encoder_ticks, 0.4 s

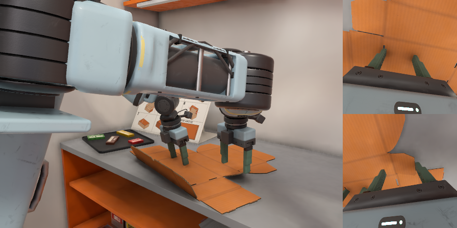R joints 102 13 -95 53 84 -75 52, 635 -120 45, 7 1 -100, -18 -98 -2, 80. L joints 113 14 -122 72 90 -51 48, 604 91 17, 22 -5 -97, -23 -97 0, 71. Torso joints 444. Base. Camera -48 -559 361, 67 71 -20, 73 -69 -1
3208,2192,965,2650,3007,1195,2639,80,3329,2205,662,2866,3074,1471,2592,71,444,0,0,2048

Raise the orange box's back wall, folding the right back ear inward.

3221,2163,980,2625,3015,1182,2636,78,3315,2202,660,2853,3076,1478,2577,71,443,0,0,2048
